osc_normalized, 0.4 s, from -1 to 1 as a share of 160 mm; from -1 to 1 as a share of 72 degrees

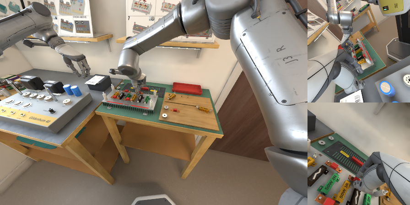R 657 42 69, 0 0 -100, 95 -31 0, 0, tips 17 39 134, 18 63 135, 7 47 75, -11 43 66. L 693 344 169, 0 0 -100, 22 97 0, 20, tips 16 -33 134, 25 -68 135, 7 -68 136, -11 -43 71. Base. Head -5 41. Camera 141 -5 421, 75 -6 -65, -8 -100 0

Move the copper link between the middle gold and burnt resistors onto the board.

[-0.006, -0.010, 0.145, 0.000, 0.000, 0.000, 1.00, 0.000, 0.000, 0.000, 0.000, 0.000, 0.000, 0.000, 0.001, -0.017, 0.000, 0.008, -0.024, 0.000, 0.000, 0.000, 0.000, 0.000, 0.000, 0.62, 0.000, 0.000, 0.000, 0.000, 0.000, 0.000, 0.000, 0.000, 0.000, 0.000, 0.000, 0.000, 0.000, 0.000, 0.000, 0.000, 0.000]
